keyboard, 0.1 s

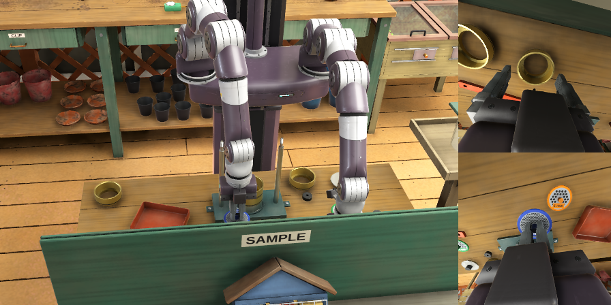R 41 1047 1061, 0 100 -1, -99 0 -12, 12. L 323 1105 986, 0 100 0, -99 0 -12, 94. Base. Camera 1168, 1 62 79, 100 -2 0

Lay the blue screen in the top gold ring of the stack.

R> d10 r4 w22 x5
